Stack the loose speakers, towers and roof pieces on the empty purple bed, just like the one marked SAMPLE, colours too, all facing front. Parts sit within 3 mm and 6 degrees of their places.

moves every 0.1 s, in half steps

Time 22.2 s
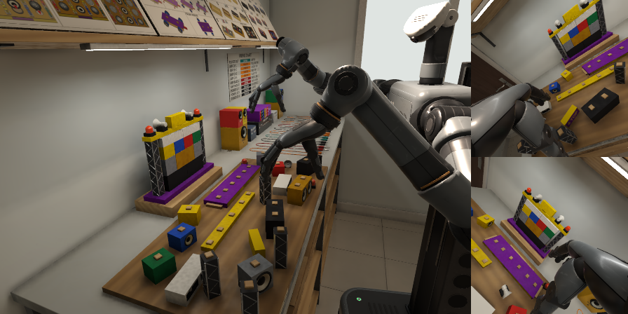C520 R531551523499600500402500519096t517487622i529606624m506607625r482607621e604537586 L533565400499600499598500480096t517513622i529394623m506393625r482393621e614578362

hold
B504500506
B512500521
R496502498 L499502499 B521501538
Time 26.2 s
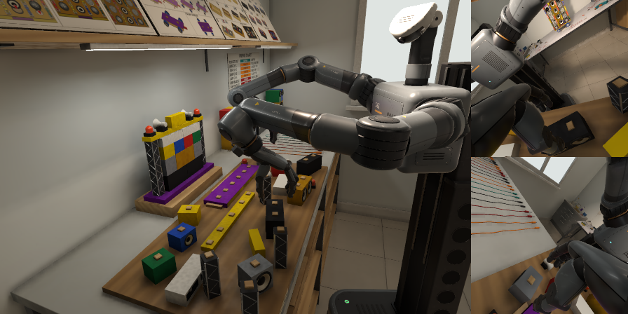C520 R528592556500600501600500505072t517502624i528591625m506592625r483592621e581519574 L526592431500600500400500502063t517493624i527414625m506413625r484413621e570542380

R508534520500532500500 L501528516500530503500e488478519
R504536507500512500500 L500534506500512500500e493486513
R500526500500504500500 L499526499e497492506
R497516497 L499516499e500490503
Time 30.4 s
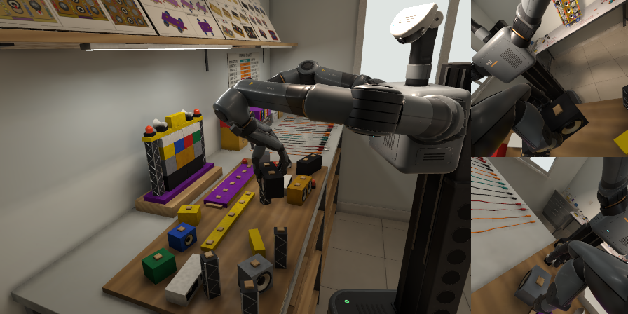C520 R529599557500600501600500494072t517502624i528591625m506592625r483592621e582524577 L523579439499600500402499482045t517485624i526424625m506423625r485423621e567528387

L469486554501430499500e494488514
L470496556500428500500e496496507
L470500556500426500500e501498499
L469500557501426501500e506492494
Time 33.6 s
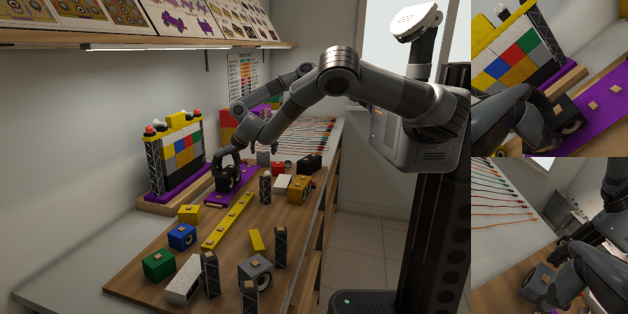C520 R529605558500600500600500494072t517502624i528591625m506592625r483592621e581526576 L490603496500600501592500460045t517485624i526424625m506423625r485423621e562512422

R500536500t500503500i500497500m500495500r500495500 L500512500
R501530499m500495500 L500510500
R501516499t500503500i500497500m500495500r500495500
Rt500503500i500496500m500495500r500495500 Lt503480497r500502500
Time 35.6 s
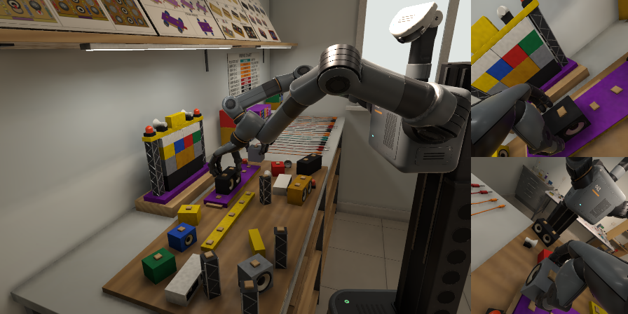C520 R519598542500600501589500454055t516509624i527580625m506581625r485574621e577528572 L490600495500600501591500459063t517493624i527415625m506414625r484414621e562511421

R455468424500560500500 L500424459500506500500t500497500i500503500m500504500r500503500e528454465
R457468422500560500500e488496478 L498434428500512500500t500491500i500505500r501507500e530462439
R455466421499560501500e491490481 L497456401499516499500t500490500m500505500r500505500
R453468421499562501500 L495476384499518499500t500497500i500505500m500505500r500505500
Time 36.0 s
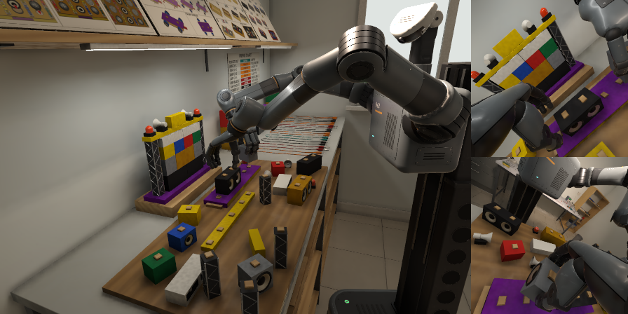C520 R510590525500600501559500419055t516509624i527580625m506581625r485574621e574528567 L490587478500600501587501450050t517485624i527419625m506418625r484419621e569503409

R453470421500562500500t503519499 L493490377500520500500t500497500i500505500m500505500r500505500
R454468422499560501500 L495496375500520500500t500500499i500501500m500501500
R454466422499560501500 L495494375499520499500t501492499i500504500m500502499r500502500e532530412
R455468424499562501500 L495494375499520499500t500501500i500501500m500501500e532534423
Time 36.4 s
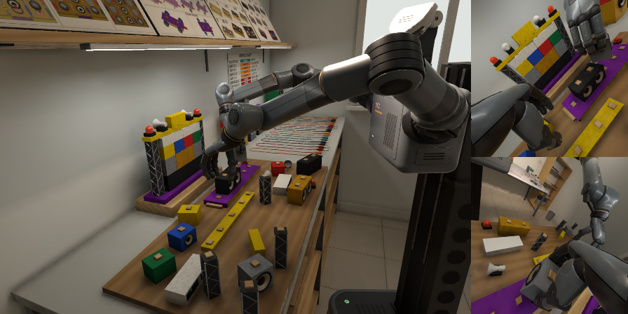C520 R499583508501600500516500401055t517508624i527580625m506580625r485574621e572526563 L488586450500600501578501438043t517482623i526423625m506422624r485423621e575508388

R455468424500562503500 L495494375499520499500t500494499i500505499m500504499e533538430
R457470425501560501500 L495496375499520499500t499502500i500499500m500501500e531540440
R459474428500556500500 L493496377500522500500t500501500i500499500e527536453
R466490441499546501500 L493496377500522500500e521532464
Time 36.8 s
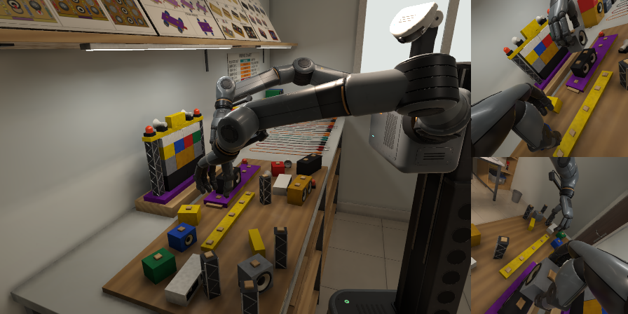C520 R490578492501600500473500404055t517508624i527580625m506580625r485574621e571520557 L487585422500600501568501426042t517482623i526424625m506424624r485423621e582516374

R474510458500534503500 L493494377497520500500e515528475
R485532476500520503500 L493494377497520500500e505526485
R493542490 L493494377500520500500e496526493
R499534499499502501500 L493496380500520500500e486524502
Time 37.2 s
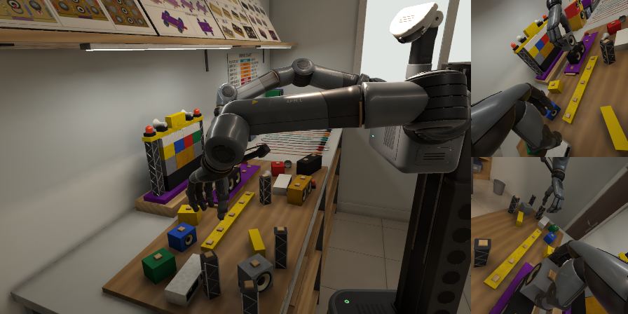C520 R487584487500600500461500408055t517508624i527580625m506580625r485574621e570521553 L486584394499600501556501417043t517483623i526423625m506423624r485423621e584522370

R499520501 L493496382497520500500
R500508503 L494496398497518500500
R501504501 L496502418499514499500
L499516449
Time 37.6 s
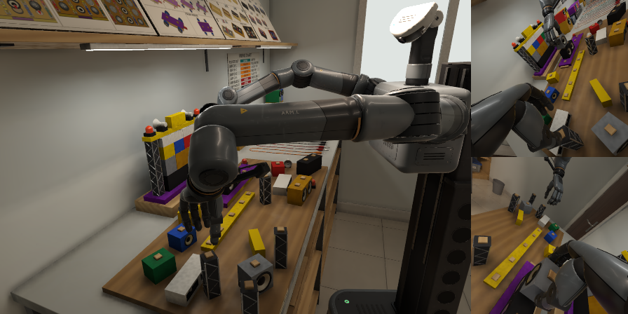C520 R487586487500600499461499408055t517508624i527580625m506580625r485574621e569522554 L485584374500600501545501411043t517483623i526423625m506423624r485423621e577529374

L499528476500502500500
L500524492
L500516497
L500508500
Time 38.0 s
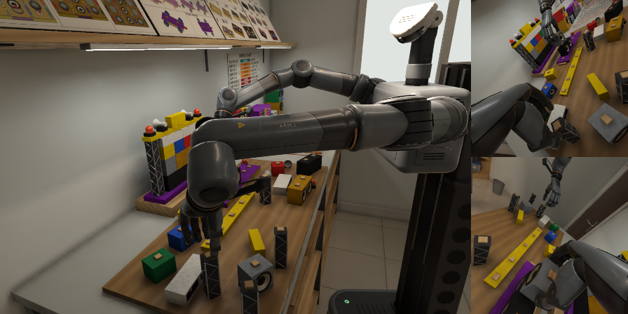C520 R487586487500600499461499408055t517508624i527580625m506580625r485574621e569522554 L485588372500600501545501411043t517483623i526423625m506423624r485423621e575532375

R500500500 L501504501
hold
L500500500
hold
hold
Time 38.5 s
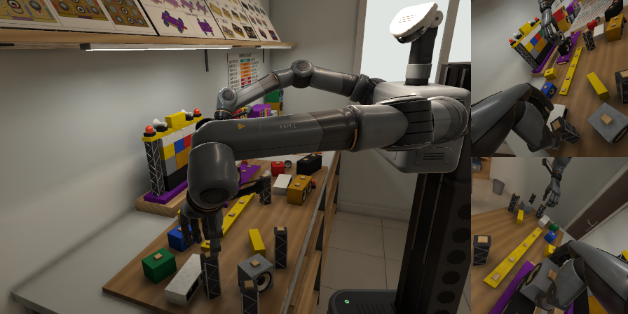C520 R487586487500600500461499408055t517508624i527580625m506580625r485574621e569522554 L485589372500600500545501411043t517483623i526423625m506423624r485423621e575532375

R501502499501500501500 L500514500499500501500
R503504497503498503500 L499528499
R503506497 L499536499
R501510499501500501500 L500540500t500497500i500502500m500502500r500503500
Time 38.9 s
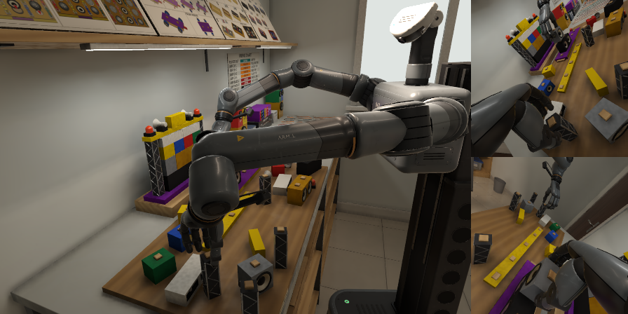C520 R488588487498600501461500408055t517508624i527580625m506580625r485574621e569522554 L484595372499600500545500411043t517483623i526423625m506423624r485423621e575535375

R500512500501500501500 L500536500t500495500i500505500m500505500r500505500
R501512501t501519498i499488499m500493498 L500528500r500505500
R501512501 L500514500t500496500i500505500m500505500r500505500
R501512501 L501504499t500496500i500505500m500505500r500505500
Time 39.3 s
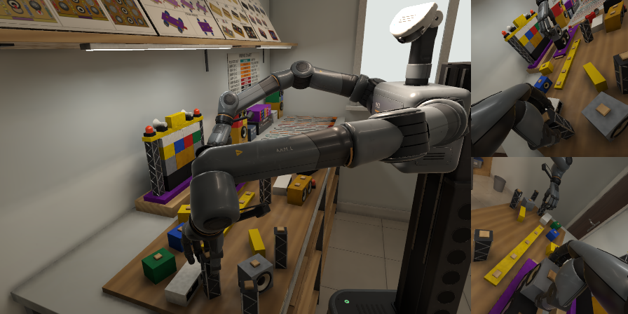C520 R488591487498600501462500408055t517508624i527580625m506580624r485574621e569523554 L484600372499600500545500411032t517478624i526429625m506429624r485429621e574538375

Lm500505500r500505500
Lt500496500i500504500m500505500r500505500
Lt500501500i500505500m500502500r500505500
Lt500499500i500501500m500501500r500504500
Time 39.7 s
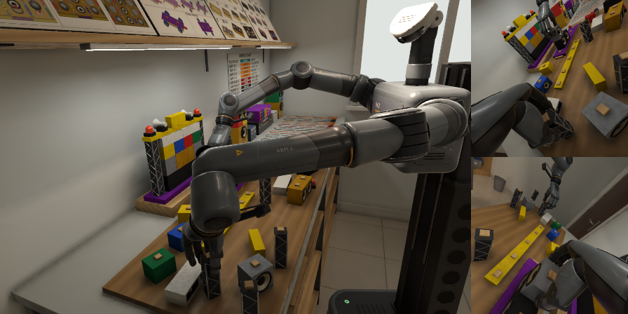C520 R488591487498600501462500408055t517508624i527580625m506580624r485574621e569524554 L484600372499600500545500411028t517478624i525433625m506433625r486435621e574538375

R500500500 Lt500492498i500503499m500501499
Lt501483496i500505498m500503499
Lt502480495i499509497m500505498
Lt502483495
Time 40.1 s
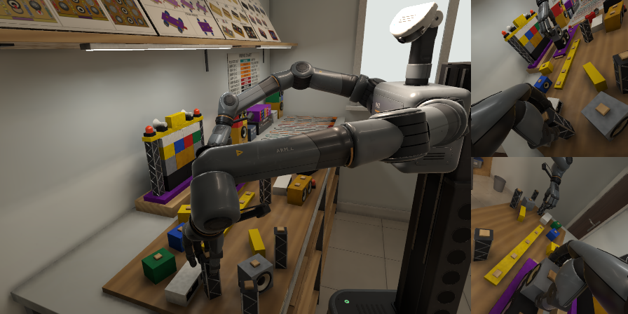C520 R488591487498600501462500408055t517508624i527580625m506580624r485574621e569524554 L484600372499600500545500411025t517474623i525433624m506432625r486437621e574538375

Rt501510500i500494500m500496500 L501492501t502483496i499511498m500507498r500501500
Rt501500500i500499500m500499500 L500476503
Rt500499500i500501500m500501500r500501500 L500452511500498500500i499511497
Rt500499500i500502500m500502500r500502500 L499432525500496500500r500501500
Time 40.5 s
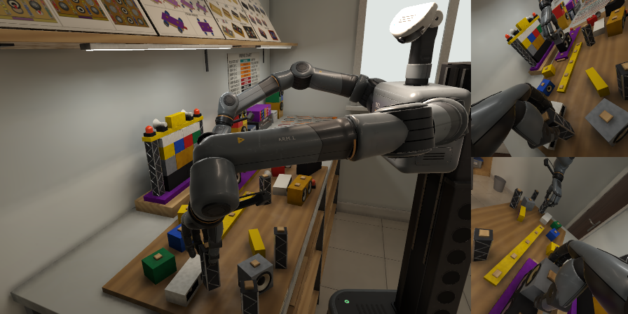C520 R487591487498600501462500408059t517506624i527581625m506581624r485575621e569524554 L484593373499600500546500411025t516474623i525433625m506432625r486438621e576535374

R501498501t500499500i500502500m500503500r500503500 L499430551500490500500
Rt500498500i500503500m500503500r500504500 L498448579500484500500
R500490500t500493500i501509500m500509500r499512500 L499470600500482500500e529462487
R501474501t500495500r499515500 L498490612500478500500e521466493
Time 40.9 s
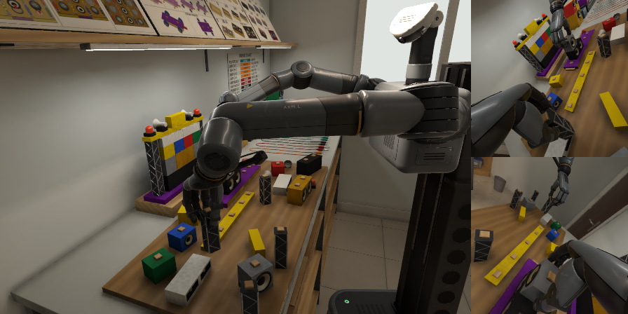C520 R488590487498600501462500408065t517503624i527585625m506585625r484580621e569523554 L484584389499600500555500416025t516474623i525433625m506432625r486439621e582526370

R510454505500496500500t500498500 L498500617500476500500e510470502
R525436512500490500500t500501500 L498502620500478500500
R547440524500482500500t500504500i500496500m500496500r500496500 L498502620501478501500
R571464540500474500500t500505500r500495500 L500502619501476501500
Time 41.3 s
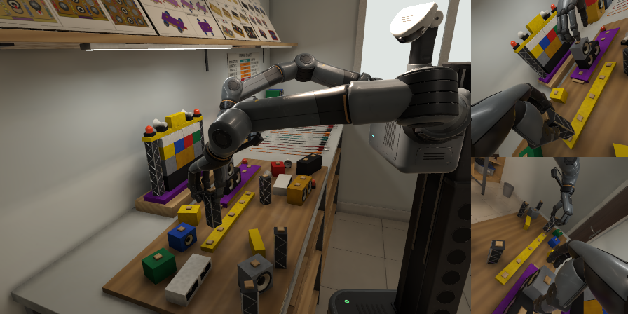C520 R495578491497600501471500404070t517503624i527589625m506589624r484589621e573516558 L483584418499600500570500429025t516474623i525433625m506432625r486439621e582521372

R588490549500466497500 L498502620500476500500e476470536
R596510555500462497500t500502500i500500499m500499500 L497502619500476500500e469466549
R598520556500460497500t500507500i500497500m500498500 L497504619501476501500e469464557
R600522554500460497500t500501500i500499500m500499500 L497504619501476501500
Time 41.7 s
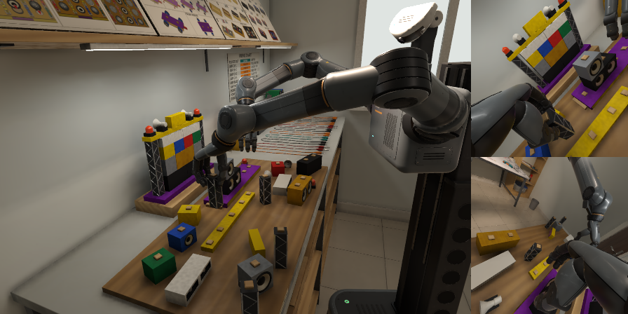C520 R516580503498600501499501400061t517508624i527586625m506586625r484587621e583514574 L483585445500600500582500443025t516474623i525433625m506432625r486439621e576514382

R603522554500460497500 L497502616500478500500
R602524555500460497500t500498500i500501500e551504551 L498504615500478500500
R600524556500462497500e553500544 L497504605501478501500t504483495i499510497
R602524555502462496500 L496506583501482501500
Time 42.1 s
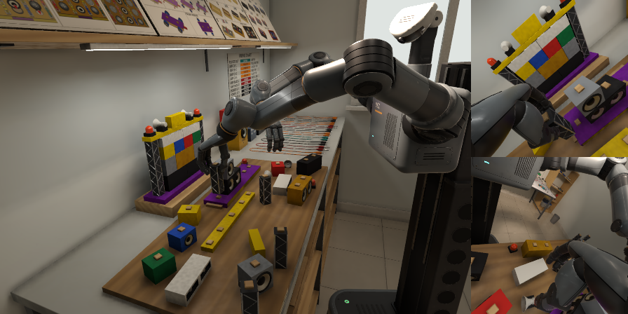C520 R538584515498600500528501404063t517507624i527586625m506586625r484587621e595515586 L482586469500600500590500456025t517474623i525433625m506433625r486439621e568510399

R602522552502460496500 L497512555500488503500
R600522554500460497500 L499526528
R600522554500460497500 L500528508500498500500
R600522554502460496500 L500520500e496504507
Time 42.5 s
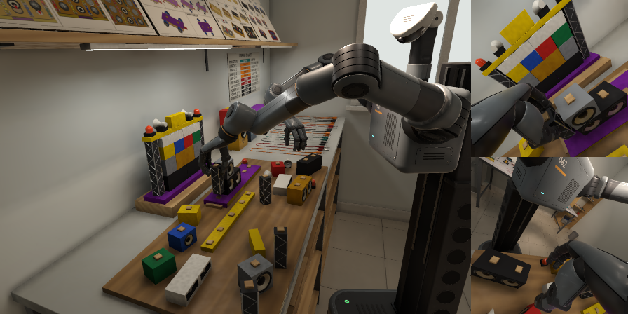C520 R558589525499600500553501415063t517507624i527586625m506586625r484587621e609517594 L482591475500600499592500460025t518474623i525433625m506433625r486439621e565511405

R595522551503464497500 L500510500501500501500e498500504
R582520543501468499500 L501504501
R560524531500476497500 L501502499t501483496
R533532518500488497500
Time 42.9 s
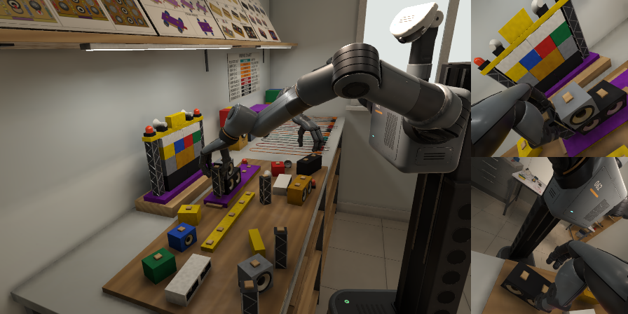C520 R576594535499600501572501430063t517507624i527586625m506586625r484587621e621520599 L482592475499600500592501460025t517474623i525433625m506433625r486439621e565512406

R513534507500494497500
R503524503 L497502500
R501514501
hold
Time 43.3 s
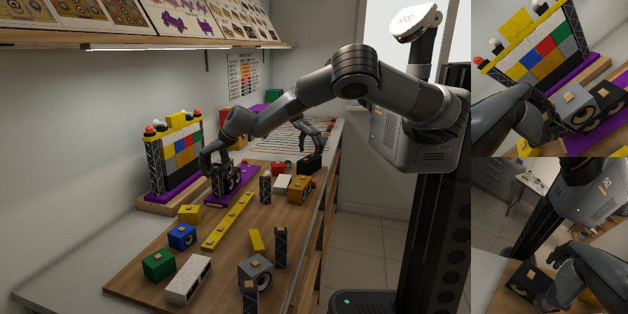C520 R577599536500600501573500432063t517507624i527586625m506586625r484587621e620521599 L481592475499600500592501460025t517474623i525433624m506433625r486439621e565512406

R501502499
hold
hold
hold
R500514500501502501500 L503502500
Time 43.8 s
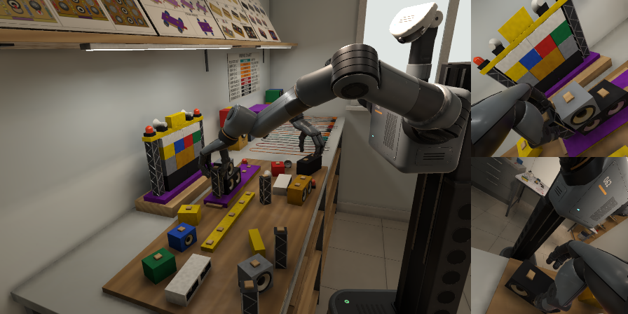C520 R577599536500600501573500431063t517507624i527586625m506586625r484587621e620521599 L482592475499600500592501460025t517474623i525433624m506433625r486439621e565512406

R501528501 L506504503499498501500
R501536501 L503508503
R499540501t500502500i500497500m500497500r500497500 L501512501
R500536500t500504500i500495500m500495500r500495500e486498497 L500514500
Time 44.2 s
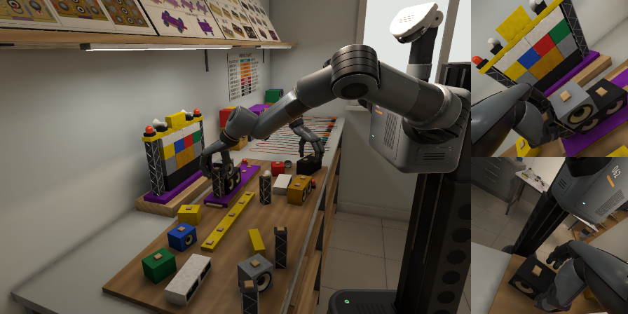C520 R577607536500600501572501431062t517507624i527586625m506586625r484586621e617523599 L482594475498600499592501461025t517474623i525433624m506433625r486439621e565512406

R500528500t500504500m500495500 L500512500
R499514499t500504500i500495500m500495500r500495500 L501506499
Rt500504500i500495500m500495500r500495500
Rt500504500i500495500m500495500r500495500
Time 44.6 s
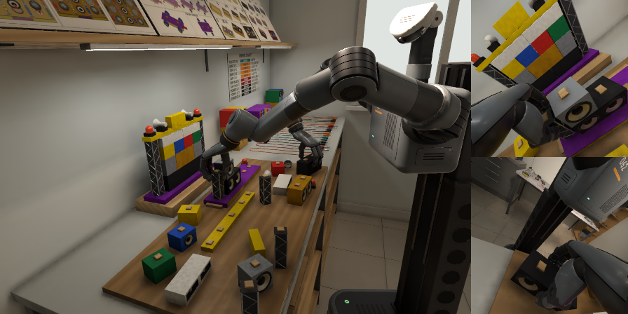C520 R577611536500600501572501431051t517512624i527579625m506579625r484580621e615523598 L482596475498600499592501461025t517474623i525433624m506433625r486439621e564513406

Rt500504500i500495500m500501500r500495500
R500500500t500499500i500495500m500502500r500495500 L500500500
Rt500504500i500498500m500498500r500497500
Rt501512499i500495499m500495499
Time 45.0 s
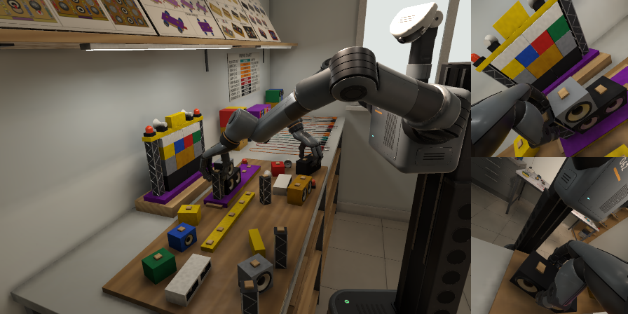C520 R577611536500600501572501431049t517512624i526576625m506579625r485576621e615523599 L482596475498600499592501461025t517474623i525433624m506433625r486439621e564513406

Rt501520497i499492499m500493499r500498499
R500498500t501520497i499491498r500497499 Lt502487497i499508498m500506498
R500484500t501520497i499489498m500493499 Lt501496499i500503499m500502499
R499464499500498500500r500497500 L500498500t500501500i500499500m500499500r500499500
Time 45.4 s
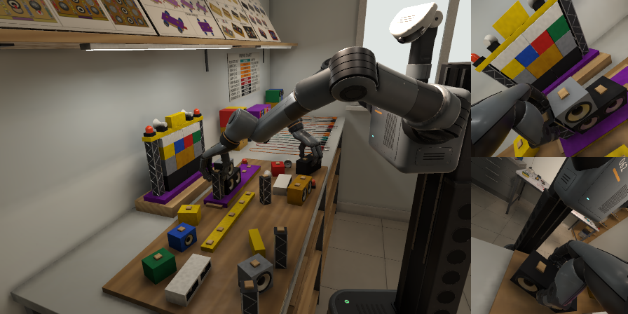C520 R577609536500600501572501431045t517515624i526576625m506576624r485576621e616522599 L482596475499600499592501461026t517475624i525433625m506433625r486439621e564513406

R493440498500488500500 Lt500501500i500499500m500498500r500498500
R486426497500476500500 Lt500501500i500498500m500498500r500497500
R469436494500458500500 L500498500t500502500i500498500m500497500r500497500
R456456492501442499500 L500496500t500505500i501494500m500495500r499493500
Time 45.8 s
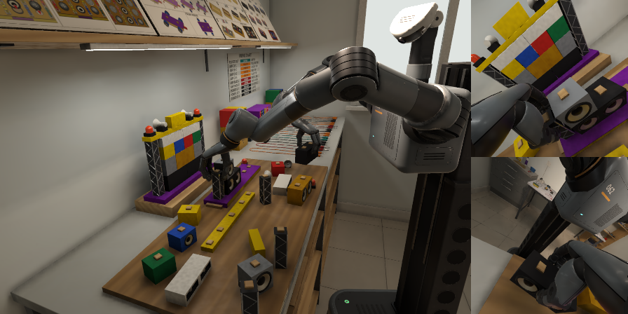C520 R573595535499600501584501446045t517514624i526576625m506576625r485576621e613519597 L482595475498600499592501461030t517477624i526430625m506430625r486436621e564513406

R447478490501430499500e411480452 L500486497t500507500i501493500m500493500r499489500
R442492491500424500500e411484444 L500470494t500505500m500495500r499489500
R444498490500422500500e419490441 L505444482499504499500
R445498491500422500500e429494443 L512430464499506499500t500501500
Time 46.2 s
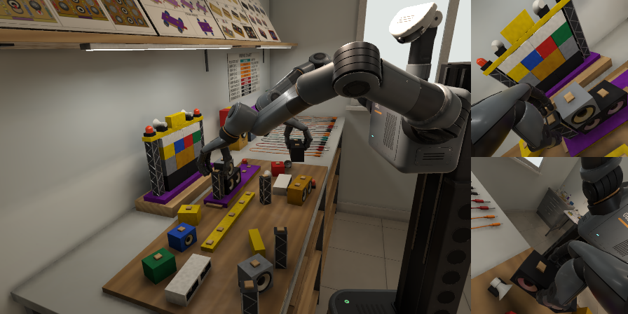C520 R561593534500600501600500499045t517514624i526576625m506576625r485576621e594516585 L482589473499600499592501460043t517483624i526424625m506424625r485424621e566510404

R445498491501422501500e441494443 L520442437500510500500t500506500i501494500m500494500r499493500
R445498489501422501500e452492446 L526464412500514500500t500510500i501490500m500490500r499490500
R442498489501422501500e462492451 L528488393500516500500
R442498491501422501500e470490457 L531502385500518497500
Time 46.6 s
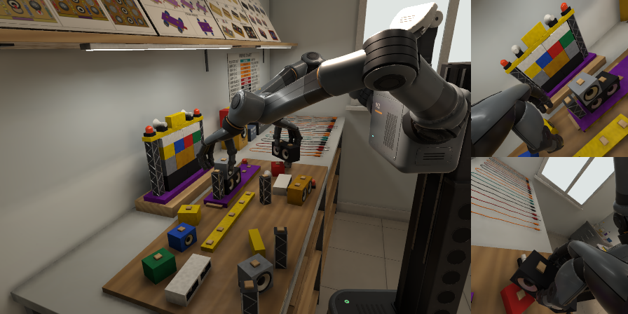C520 R550592532500600500587500549045t517514624i526576625m506576625r485576621e583515574 L487580459498600499588501453056t517489624i527416625m506416625r484416621e576506388

R444498493501422501500e478488463 L534512385500520497500
R444498493499422501500e485488470 L534510385499520499500
R444498493499420501500e492486477 L534510385499518499500
R444498493500420503500e498486483 L534512385500518497500
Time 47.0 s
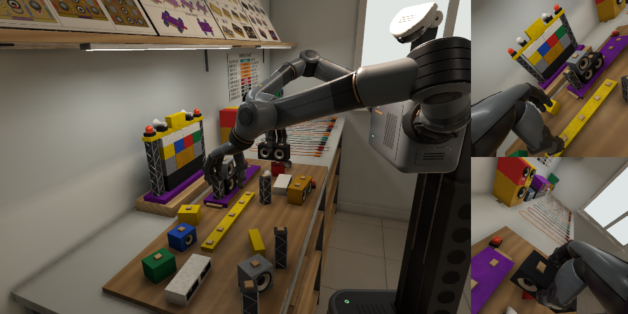C520 R535591529500600500537500593045t517514624i526576625m506576625r485576621e579512567 L495582430498600499579501439062t517493624i527414625m506414625r484414621e589511371

R444498493500422503500e503486492 L533510383500518497500
R442498491500422503500 L533510383499518499500
R444498493500420503500 L533510383499518499500
R444498493499420501500 L533512383500518497500
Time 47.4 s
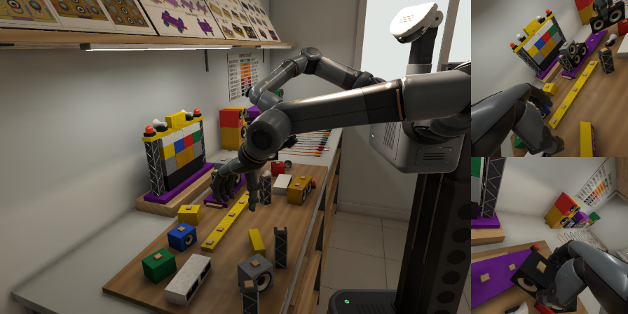C520 R523591527500600501478499598045t517514624i526576625m506576625r485576621e581510566 L502585404498600499570501429063t517493624i527414625m506414625r484414621e601518361

R442498494499422501500 L533512386500518497500
R442498494499422501500 L531514390499518499500
R444498493499422501500 L525526410499514499500
R448502494497426503500e518506527 L517538437501510499500
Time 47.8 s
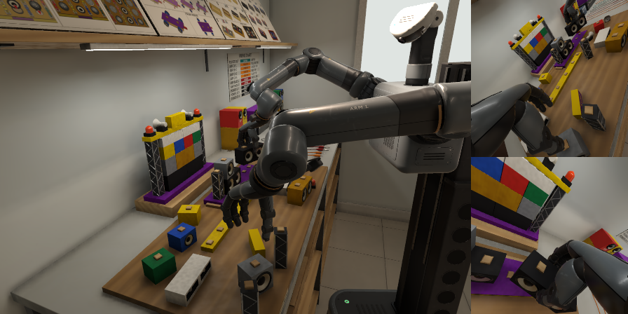C520 R510590525501600501427500568045t517514624i526576625m506576625r485576621e584511572 L509588381499600500560500420063t517493624i527414625m506414625r484414621e607521358

R456518497497442503500 L508546465
R468532498498458504500 L503544486499502499500e487500504
R483542500500476503500 L502530496
R494542503499490501500 L499516501
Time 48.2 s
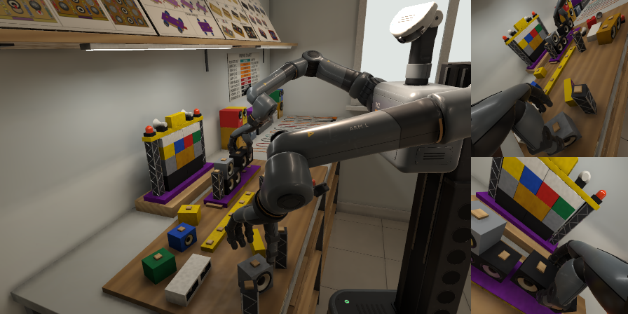C520 R503597524500600501409499540045t517514624i526576625m506576625r485576621e584514574 L510597377499600500558500419063t517493624i527414625m506414625r484414621e605522358

R501530501 L501510501
R501516499 L503504500
R501508499
R501504501
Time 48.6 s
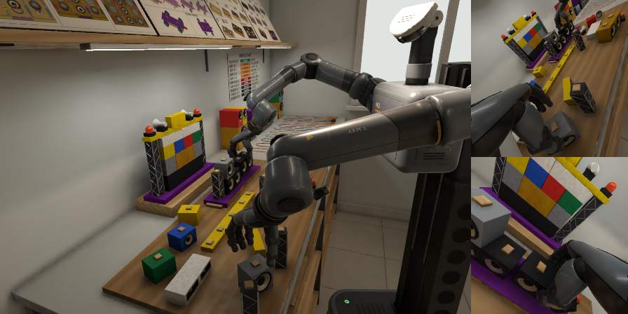C520 R503601524500600500408499539045t517514624i526576625m506576625r485576621e583516574 L510598377500600500558500419063t517493624i527414625m506414625r484414621e605522358

hold
hold
R500500500
hold
Rt500520496r500497499
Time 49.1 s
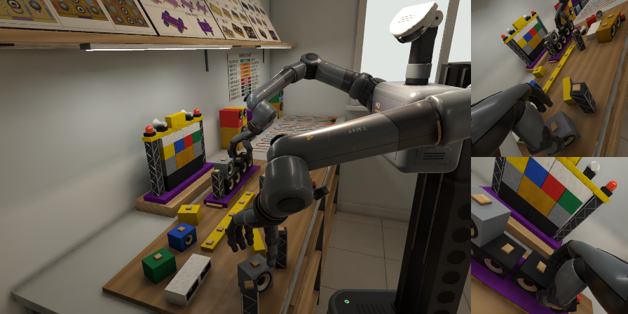C520 R503602524499600500408499539045t517514624i526576625m506576625r485576621e583516574 L510599377500600500558500419063t517493624i527414625m506414625r484414621e605522358

hold
R500500497
R497502491500498500500
R496502490
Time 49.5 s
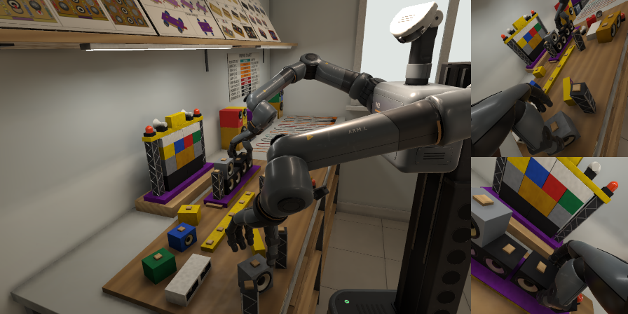C520 R503602524499600500408499539045t516514623i526575625m506576625r485576621e582516574 L510598377500600500558500419063t517493624i527414625m506414625r484414621e605522358

R496504493501498499500
R497506494
R499510499
R500512500
